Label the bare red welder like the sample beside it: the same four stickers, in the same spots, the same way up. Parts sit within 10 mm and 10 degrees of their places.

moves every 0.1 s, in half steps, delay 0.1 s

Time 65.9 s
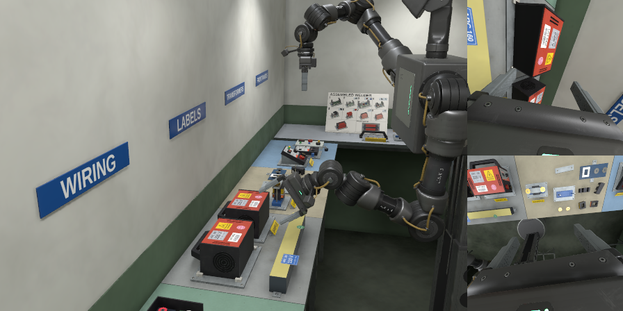C516 R571565715500600500514500599110e628486740 L526639581420556522446417515110e639643560

hold
hold
hold
hold
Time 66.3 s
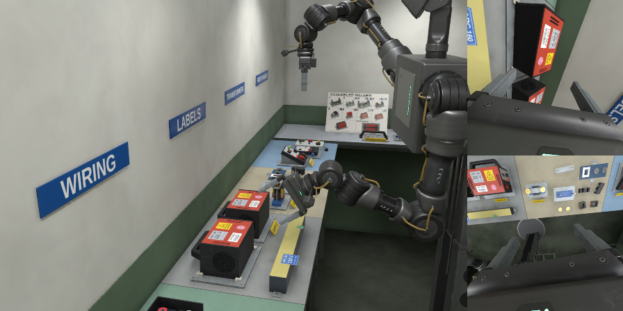C516 R571565715500600500514500599110e628486740 L526639581420556522446417515110e639643560

hold
hold
hold
hold
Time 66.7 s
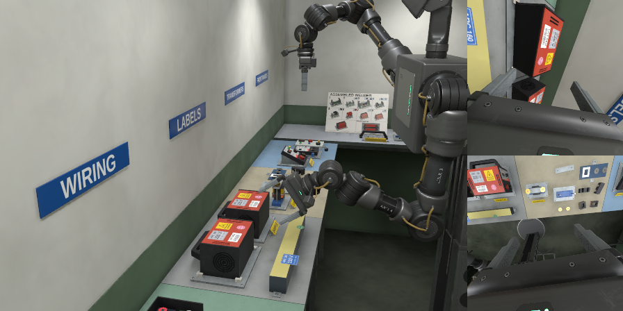C516 R571565715500600500514500599110e628486740 L526639581420556522446417515110e639643560

done
